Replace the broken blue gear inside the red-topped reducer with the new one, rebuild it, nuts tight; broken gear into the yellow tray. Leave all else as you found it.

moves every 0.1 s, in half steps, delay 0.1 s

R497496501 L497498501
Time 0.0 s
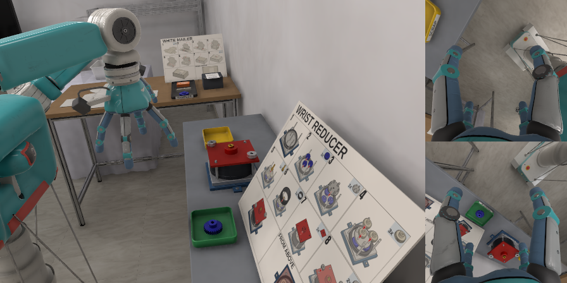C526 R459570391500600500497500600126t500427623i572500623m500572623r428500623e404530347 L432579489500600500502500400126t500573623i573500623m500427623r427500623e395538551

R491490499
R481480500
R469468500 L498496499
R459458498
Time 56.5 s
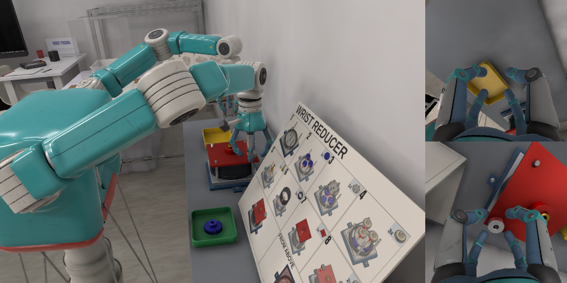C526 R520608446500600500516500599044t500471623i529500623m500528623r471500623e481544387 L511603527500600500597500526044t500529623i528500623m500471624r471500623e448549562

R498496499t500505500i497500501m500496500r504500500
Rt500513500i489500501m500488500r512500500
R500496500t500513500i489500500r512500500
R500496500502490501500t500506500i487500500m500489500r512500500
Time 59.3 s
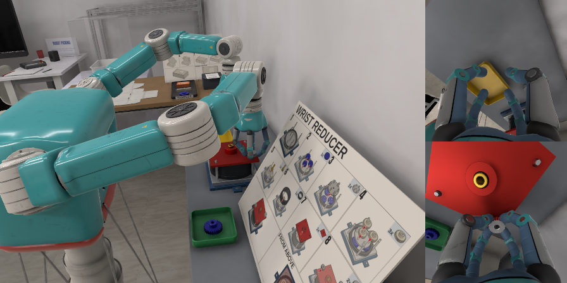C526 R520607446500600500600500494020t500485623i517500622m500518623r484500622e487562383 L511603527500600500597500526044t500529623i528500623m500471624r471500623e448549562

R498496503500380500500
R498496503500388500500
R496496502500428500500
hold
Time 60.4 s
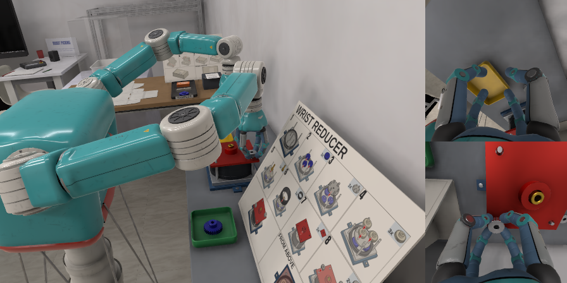C526 R520607446500600500560500580022t500483623i517500623m500519623r482500623e488564383 L511603527500600500597500526044t500529623i528500623m500471624r471500623e448549562

R497496501500552500500t500497500i504500500m500503500r498500500
R497498501500594500500t500489499i510500500m500509499r491500499e497486498
R498498499500614500500t500491500m500507500r490500499
R500496500500618500500r493500500
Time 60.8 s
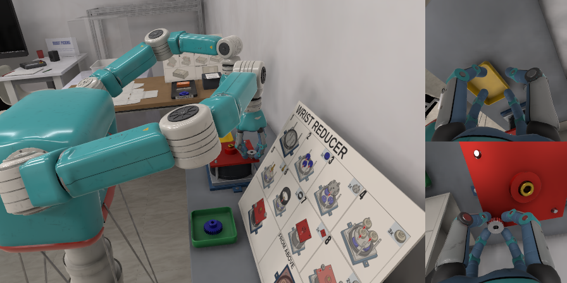C526 R520607446500600500590500544036t500475623i524500623m500525623r476500623e487561383 L511603527500600500597500526044t500529623i528500623m500471624r471500623e448549562

R500496500500620500500r497500500
R498496499500620500500
R498496499500620500500m500501500
R498498499500618500500
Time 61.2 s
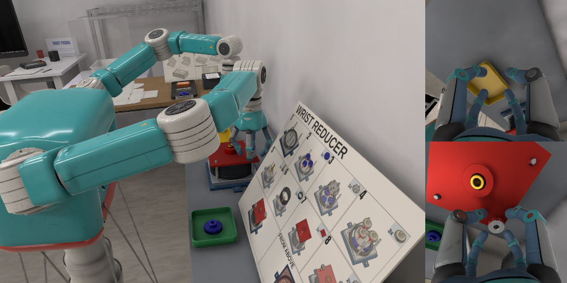C526 R520607446500600500595500468043t500472623i529500623m500528623r471500623e487560383 L511603527500600500597500526044t500529623i528500623m500471624r471500623e448549562

R498498499500618500500
R498498499500620500500
R498496499500620500500
R498496499500620500500
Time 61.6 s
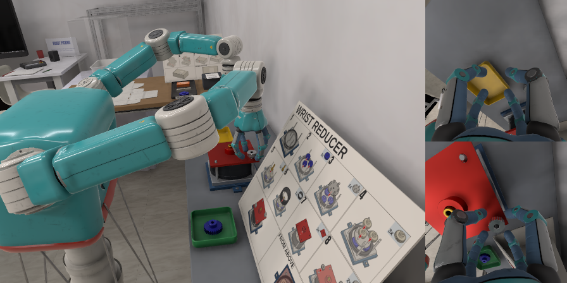C526 R520607446500600500535500406044t500471623i529500623m500529623r471500623e486558383 L511603527500600500597500526044t500529623i528500623m500471624r471500623e448549562

R497496501500620500500
R497496501500620500500e494484501
R498498499500618500500
R498496499500618500500
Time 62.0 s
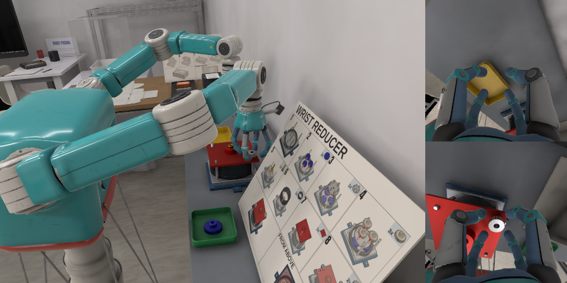C526 R520607446500600500439500420044t500471623i529500623m500529623r471500623e485555383 L511603527500600500597500526044t500529623i528500623m500471624r471500623e448549562

R498496499500620500500
R500496500500620500500
R500498500500620500500
R498498499500620500500e492480505
